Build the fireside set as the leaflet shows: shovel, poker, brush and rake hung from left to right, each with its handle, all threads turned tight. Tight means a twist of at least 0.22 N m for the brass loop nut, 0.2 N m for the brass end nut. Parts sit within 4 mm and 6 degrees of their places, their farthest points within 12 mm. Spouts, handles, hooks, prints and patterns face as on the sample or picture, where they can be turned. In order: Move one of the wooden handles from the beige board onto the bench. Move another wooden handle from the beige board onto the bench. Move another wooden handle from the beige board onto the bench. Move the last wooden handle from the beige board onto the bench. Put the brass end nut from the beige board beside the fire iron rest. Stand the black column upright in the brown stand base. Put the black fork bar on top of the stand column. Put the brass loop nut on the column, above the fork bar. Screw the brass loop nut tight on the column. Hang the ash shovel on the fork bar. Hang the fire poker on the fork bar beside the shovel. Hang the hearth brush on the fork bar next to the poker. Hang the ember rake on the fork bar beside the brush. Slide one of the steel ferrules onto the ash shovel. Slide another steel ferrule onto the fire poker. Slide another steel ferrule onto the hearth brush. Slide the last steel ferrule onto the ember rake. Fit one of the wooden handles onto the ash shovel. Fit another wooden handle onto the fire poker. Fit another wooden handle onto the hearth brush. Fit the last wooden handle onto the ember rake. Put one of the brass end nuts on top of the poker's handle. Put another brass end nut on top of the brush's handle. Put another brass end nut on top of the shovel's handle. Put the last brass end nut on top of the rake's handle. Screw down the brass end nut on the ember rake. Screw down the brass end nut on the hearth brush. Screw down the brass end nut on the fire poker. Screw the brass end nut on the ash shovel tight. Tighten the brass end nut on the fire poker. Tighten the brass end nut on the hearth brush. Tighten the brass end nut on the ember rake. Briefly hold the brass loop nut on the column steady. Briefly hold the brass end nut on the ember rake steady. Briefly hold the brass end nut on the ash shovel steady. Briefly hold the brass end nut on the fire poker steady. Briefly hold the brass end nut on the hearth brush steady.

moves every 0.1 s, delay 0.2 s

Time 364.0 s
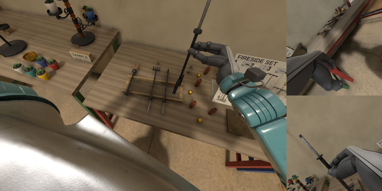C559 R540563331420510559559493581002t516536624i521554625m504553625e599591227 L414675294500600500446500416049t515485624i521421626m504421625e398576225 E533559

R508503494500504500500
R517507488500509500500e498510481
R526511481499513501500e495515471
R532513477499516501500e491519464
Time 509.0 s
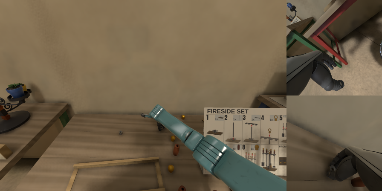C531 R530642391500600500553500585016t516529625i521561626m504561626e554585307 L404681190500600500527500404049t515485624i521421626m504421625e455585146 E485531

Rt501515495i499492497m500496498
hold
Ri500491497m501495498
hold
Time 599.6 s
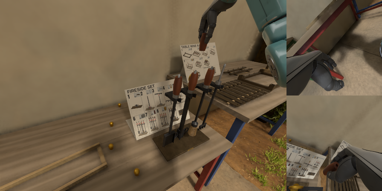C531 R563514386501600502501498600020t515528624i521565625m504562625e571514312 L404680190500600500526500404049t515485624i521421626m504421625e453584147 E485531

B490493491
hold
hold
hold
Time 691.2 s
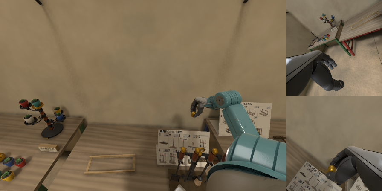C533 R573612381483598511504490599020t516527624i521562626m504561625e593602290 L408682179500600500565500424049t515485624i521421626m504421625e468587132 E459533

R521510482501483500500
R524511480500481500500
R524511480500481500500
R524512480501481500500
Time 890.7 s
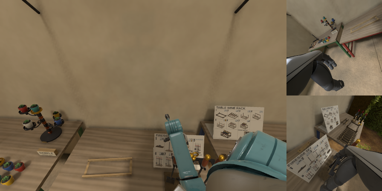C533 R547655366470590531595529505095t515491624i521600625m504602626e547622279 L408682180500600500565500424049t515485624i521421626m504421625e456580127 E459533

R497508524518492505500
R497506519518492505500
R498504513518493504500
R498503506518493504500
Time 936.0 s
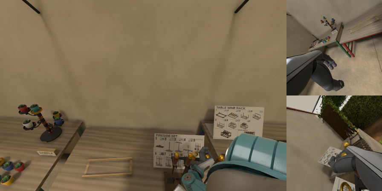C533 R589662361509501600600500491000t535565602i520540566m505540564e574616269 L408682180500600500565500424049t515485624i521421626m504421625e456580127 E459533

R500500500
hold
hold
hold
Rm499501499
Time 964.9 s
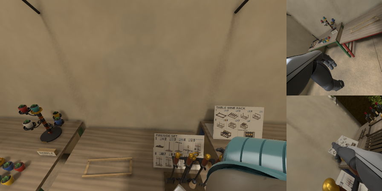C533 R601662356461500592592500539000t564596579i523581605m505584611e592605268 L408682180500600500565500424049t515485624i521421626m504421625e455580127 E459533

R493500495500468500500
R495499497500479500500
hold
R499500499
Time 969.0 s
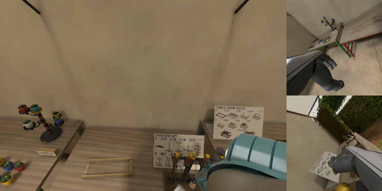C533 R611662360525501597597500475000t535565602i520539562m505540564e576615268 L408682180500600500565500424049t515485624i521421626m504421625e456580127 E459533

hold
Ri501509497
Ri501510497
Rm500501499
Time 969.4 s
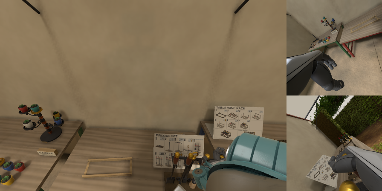C533 R612662360531502595595500469000t535565602i521540563m505540564e573617271 L408682180500600500565500424049t515485624i521421626m504421625e456580127 E459533

Ri500509497
R499502500502500500500i500509497
R496502501502493500500
R494502501501486500500i501509496
R492502500501482499500
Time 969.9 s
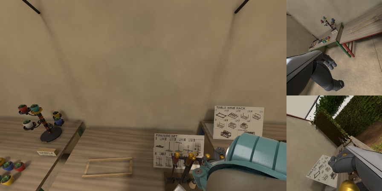C533 R612662360530501595595500470000t535565602i520541564m505541564e573617271 L408682180500600500565500424049t515485624i521421626m504421625e456580127 E459533

R492501500502482499500
R492501500502481500500e522488499
R492501499501481500500m501499500
R493502498501480500500
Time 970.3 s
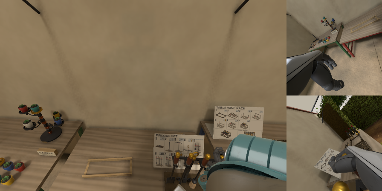C533 R608662360508501600600500492000t535565602i521542566m505541564e580613266 L408682180500600500565500424049t515485624i521421626m504421625e456580127 E459533

R493502497501482500500
R496502498501489500500i501507494
Rm499500500
Ri501507493
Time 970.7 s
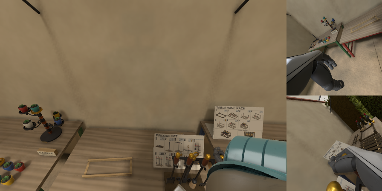C533 R604662359482501598598500518000t535565602i521542566m506540564e589608266 L408682180500600500565500424049t515485624i521421626m504421625e456580127 E459533

hold
Ri500500499
Rt506505499i500499515m500498508
Rt518515493i502524546m500508540
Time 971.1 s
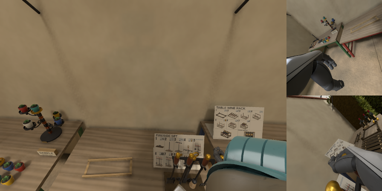C533 R604662359479501598598500521000t535565602i521542566m505540564e590607267 L408682180500600500565500424049t515485624i521421626m504421625e456580127 E459533

Rt523526484i506574547m499554561
Rt515531476i506601512m500604535
Rt504525477m500602497
Rt496515485m498560476
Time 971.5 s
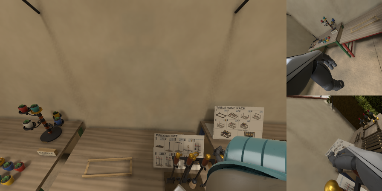C533 R604662359478501598598500522000t553578597i523566614m505549607e589607267 L408682180500600500565500424049t515485624i521421626m504421625e455580127 E459533

R500500500t498507492i500506493
Rt499502498i499491506m499500499
Rt500499502i498468514m500478513
Rt504495505i497450508m500452514
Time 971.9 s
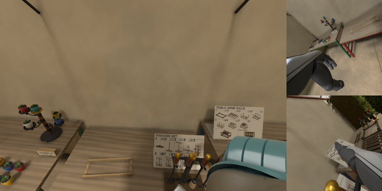C533 R604662359478500598598500522028t558603574i527642599m505650605e589608267 L408682180500600500565500424049t515485624i521421626m504421625e456580127 E459533

Rt505495504i497453498m500444502
Rt505495503i499474494m500462495
Rt504496501i500491496
Rt503497502i500496497m500493496
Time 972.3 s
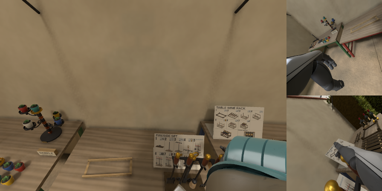C533 R604662359478500598598500522000t560600577i523591610m504603619e589608267 L408682180500600500565500424049t515485624i521421626m504421625e456580127 E459533

Ri500498498
R499498499
R498491497
R498482495
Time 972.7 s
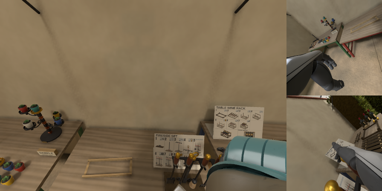C533 R604662359478500598598500522000t565596579i523581605m504584611e589608267 L408682180500600500565500424049t515485624i521421626m504421625e456580127 E459533

R499469496
R504463494
R517470484500499500500
R530482472e521473482
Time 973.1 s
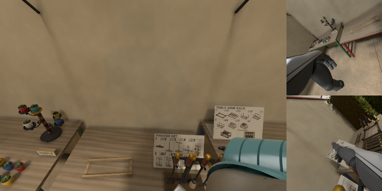C533 R603655357478500598598500522000t565596580i523581605m504584611e593604261 L408682180500600500565500424049t515485624i521421626m504421625e456580127 E459533

R538492465
R541498464
R541500464
R540500464
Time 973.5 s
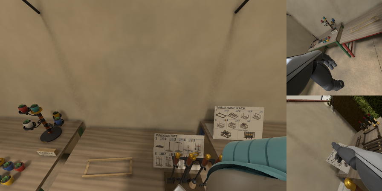C533 R614646347478501597597500522000t565596580i523581605m504584611e601593252 L408682180500600500565500424049t515485624i521421626m504421625e455580127 E459533

R539500465
R536500467
R528500475
R518501484
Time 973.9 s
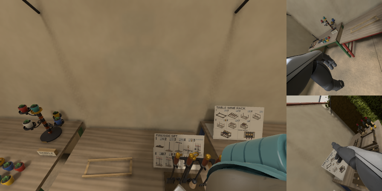C533 R631646332477500597597500523000t565596580i523581605m504584611e604587249 L408682180500600500565500424049t515485624i521421626m504421625e456580127 E459533

R509500492
hold
R500500500
hold
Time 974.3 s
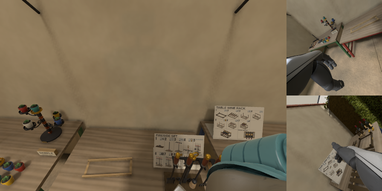C533 R640646324477500597597500523000t565596580i523581605m504584611e605586249 L408682180500600500565500424049t515485624i521421626m504421625e455580127 E459533

L499499502t500496500i500504500m500503500
L496496511t500490500i500509500m500509500
L491491522499500500500t500488500i500512500m500512500
L487485535498500499500t500496500i500502500m500501500
L483481543498501499500t501490498i500506498m500503499
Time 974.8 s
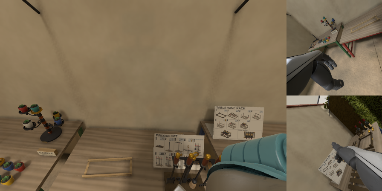C533 R640646324478500597597500522000t565596580i523581605m504584611e605586249 L407682182500600500565500424042t515481624i521425626m504424625e457582128 E459533

L481480547498501499500t500498500i500503500m500503500
L480479548498500499500t500497499i500505499m500503499
L480479548497500499500t500492498i500508499m500505499
L481479549t500501500i500501500m500501500
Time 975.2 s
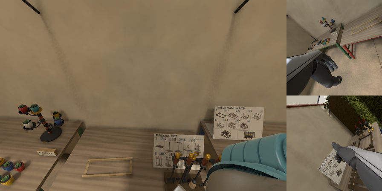C533 R640646324478500597597500522000t565596580i523581605m504584611e605586249 L400675198501600498564497423024t516471623i521433625m504431625e460593136 E459533

L481480549498501499500t500495500i500503500m500502500
L481480549498501499500t499505502i500496501m500500501
L480479548497501499500
L481479548
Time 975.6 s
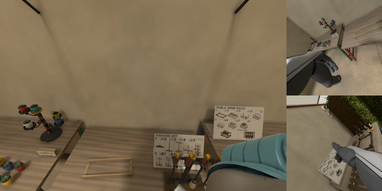C533 R640646324478500597597500522000t565596580i523581605m504584611e605586249 L392666219503600494564494423018t516469623i521437625m504434625e451606148 E459533

L481480548498500500500t500502500
L481480548498500499500
L481480547498501499500
L483481543498501499500
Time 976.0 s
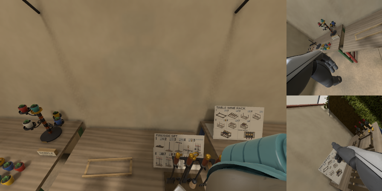C533 R640646324478500597597500522000t565596580i523581605m504584611e605586249 L384657239503599490563490423023t515472624i521434625m504434625e437614165 E459533

L487485533
L492490522
L497496510
L499499503500500500500
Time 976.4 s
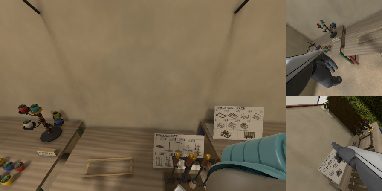C533 R640646324478500597597500522000t565596580i523581605m504584611e605586248 L377649256505599487563487423023t515473624i521434625m504434625e425615183 E459533

hold
hold
hold
L500500499
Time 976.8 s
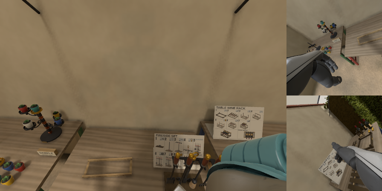C533 R640646324478500597597500522000t565596580i523581605m504584611e605586249 L376648259505599487563487423024t515473624i521434625m504434625e423615186 E459533

hold
L500501499
hold
hold
hold
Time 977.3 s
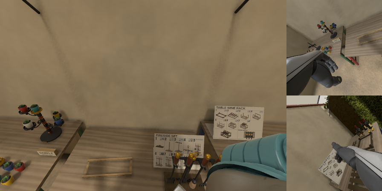C533 R640646324478500597597500522000t565596580i523581605m504584611e605586249 L376648259505599487563487423024t515473624i521434625m504434625e423615186 E459533

B499498497
B499492491
B498483481
B496475471
B494467463
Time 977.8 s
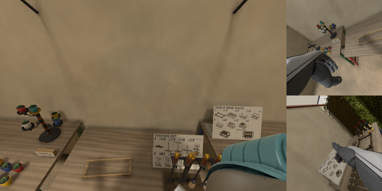C533 R640645324478500597597500522000t565596580i523581605m504584611e606586249 L376649259505599487563487423024t515473624i521434625m504434625e424615187 E459533

B493460455
L501499499 B492454447
B491448440
B489443434
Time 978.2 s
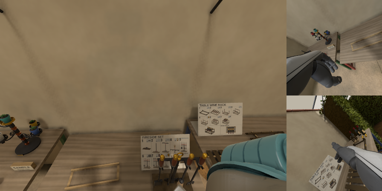C533 R640645324478500597597500522000t565596580i523581605m504584611e605586249 L376649259505599487563487423024t515473624i521434625m504434625e424615186 E459533

B488439429
B487435425
B487433423
B486432421
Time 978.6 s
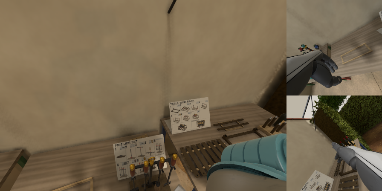C533 R640645324478500597597500522000t565596580i523581605m504584611e605586248 L376649259505599487563487423024t515473624i521434625m504434625e424615186 E459533

B486432420
B486432421
B486434424
B487437427
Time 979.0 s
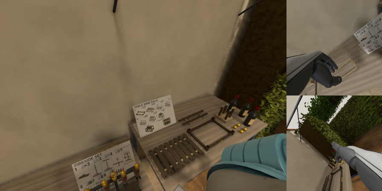C533 R640646324477500597597500523000t565596580i523581605m504584611e605586248 L376648259505599487563487423024t515473624i521434625m504434625e423615186 E459533

B488440430
B490444435
B491450442
B492456449
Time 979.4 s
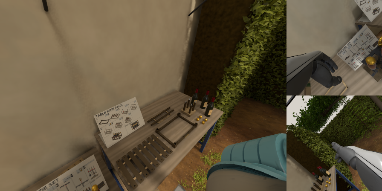C533 R640646324477500597597500523000t565596580i523581605m504584611e605586248 L376648259505599487563487423024t515473624i521434625m504434625e423615186 E459533

B493462456
B495469464
B497477474
B498486483
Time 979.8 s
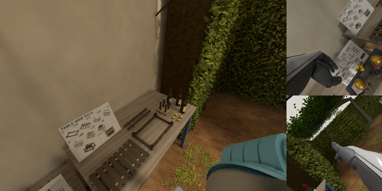C533 R640646324477500597597500523000t565596580i523581605m504584611e605586248 L376648259505599487563487423024t515473624i521434625m504434625e423615186 E459533

B499494492
hold
hold
hold
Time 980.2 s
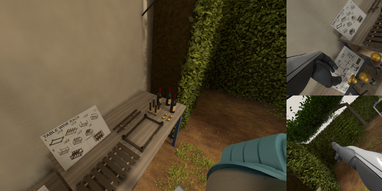C533 R640646324477500597597500523000t565596580i523581605m504584611e604586248 L376648259505599487563487423024t515473624i521434625m504434625e423615185 E459533

hold
hold
hold
hold
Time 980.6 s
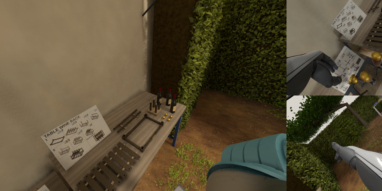C533 R640646324478500597597500522000t565596580i523581605m504584611e605586249 L376648259505599487563487423024t515473624i521434625m504434625e423615186 E459533

hold
hold
E504502
E520508
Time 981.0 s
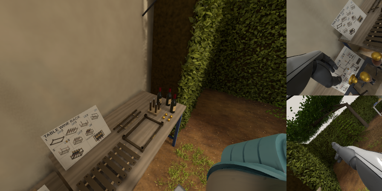C533 R640646324478500597597500522000t565596580i523581605m504584611e605586249 L376648259505599487563487423024t515473624i521434625m504434625e423615186 E459533

E546517
E578528
E607539
E632548
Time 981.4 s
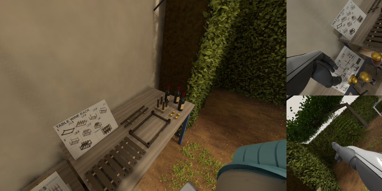C535 R649645308489500599599500511000t565596580i523581605m504584611e606585237 L380648273503599487554487417024t515473624i521434625m504434625e419614195 E466535

E648554
E657557
E655557
E645553
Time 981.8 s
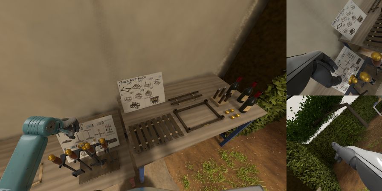C547 R667641217544500590590500456000t565596580i523581605m504584611e592582181 L421644334496599487500487401024t515473624i521434625m504434625e412611247 E499547

E626546
E600536
E568524
hold
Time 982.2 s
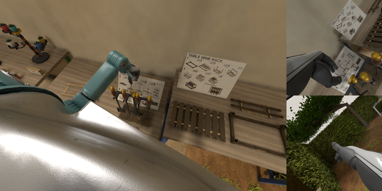C560 R627638127588500548548500412000t565596580i523581605m504584611e545578141 L494641364489599492443487419024t515473624i521434625m504434625e436607299 E534560

hold
hold
hold
hold
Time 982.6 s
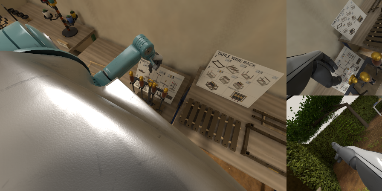C563 R606637108595500532532500405000t565596580i523581605m504584611e528577135 L516640364488599494430487430024t515473624i521434625m504434625e448606310 E544563

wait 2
L500508498500501500500
L500517495500502500500
L498525495
L496530497
